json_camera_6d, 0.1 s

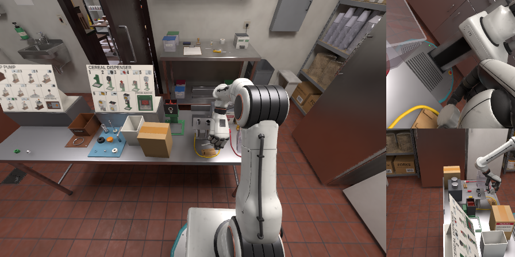R 132 88 843, -24 63 74, 14 77 -62, 21, tips 22 37 176, 22 96 178, 9 64 90, -14 60 79, -31 59 72. Base. Camera 778, 0 -68 -73
{"arm": {"position": [0.132, 0.088, 0.843], "rotation": [0.961, 0.041, 0.274, 0.143, 0.774, -0.617], "gripper": 0.021, "thumb": [0.022, 0.037, 0.176], "index": [0.022, 0.096, 0.178], "middle": [0.009, 0.064, 0.090], "ring": [-0.014, 0.060, 0.079], "little": [-0.031, 0.059, 0.072]}, "base": [0.000, 0.000, 0.000]}

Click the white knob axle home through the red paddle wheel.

{"arm": {"position": [0.118, 0.055, 0.820], "rotation": [0.982, 0.087, 0.169, 0.034, 0.794, -0.607], "gripper": 0.006, "thumb": [0.025, 0.066, 0.168], "index": [0.026, 0.067, 0.169], "middle": [0.009, 0.064, 0.090], "ring": [-0.015, 0.060, 0.079], "little": [-0.031, 0.059, 0.072]}, "base": [0.000, 0.000, 0.000]}
